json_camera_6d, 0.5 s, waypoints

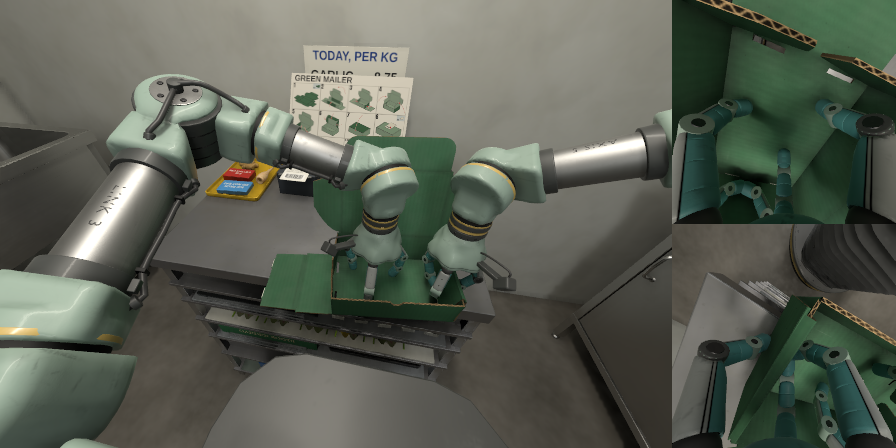R 207 128 498, -3 79 61, -99 -9 7, 12, tips 0 -25 144, 5 7 140, -5 8 140. L 74 111 524, 0 75 66, -73 -45 51, 80, tips 0 48 147, 42 -24 146, -42 -24 147. Base. Head 11 41. Camera 1302, 0 -75 -66
{"right": {"position": [0.207, 0.128, 0.498], "rotation": [-0.107, 0.607, -0.787, -0.994, -0.091, 0.065], "gripper": 0.012, "thumb": [0.000, -0.025, 0.144], "index": [0.005, 0.007, 0.140], "middle": [-0.005, 0.008, 0.140]}, "left": {"position": [0.074, 0.111, 0.524], "rotation": [-0.680, 0.488, -0.547, -0.733, -0.450, 0.511], "gripper": 0.080, "thumb": [0.000, 0.048, 0.147], "index": [0.042, -0.024, 0.146], "middle": [-0.042, -0.024, 0.147]}, "base": [0.000, 0.000, 0.000], "head": [0.200, 0.722]}

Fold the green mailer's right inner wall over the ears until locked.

{"right": {"position": [0.206, 0.128, 0.498], "rotation": [-0.107, 0.606, -0.788, -0.994, -0.085, 0.070], "gripper": 0.009, "thumb": [0.000, 0.002, 0.129], "index": [-0.016, -0.010, 0.121], "middle": [0.015, -0.008, 0.122]}, "left": {"position": [0.074, 0.122, 0.533], "rotation": [-0.680, 0.489, -0.546, -0.733, -0.450, 0.510], "gripper": 0.080, "thumb": [0.000, 0.048, 0.147], "index": [0.041, -0.025, 0.148], "middle": [-0.042, -0.024, 0.147]}, "base": [0.000, 0.000, 0.000], "head": [0.199, 0.722]}
